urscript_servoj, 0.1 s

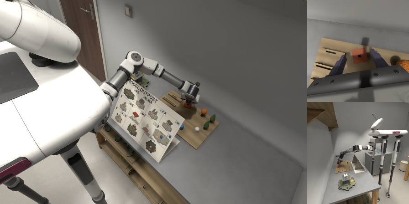R joints -29 100 114 90 113 66 -98, 885 -62 65, 46 24 -85, 46 -89 0, 72. Torso joints 684. Base. Camera 105 -461 931, 49 46 -74, 74 -67 7
servoj([-0.5018, 1.7504, 1.9938, 1.5665, 1.9728, 1.1601, -1.7118])
rq_move(87)
set_torso([0.684])
set_base([0.000, 0.000, 0.0000])

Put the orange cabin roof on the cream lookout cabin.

servoj([-0.4945, 1.7261, 2.0102, 1.5570, 1.9980, 1.1474, -1.7250])
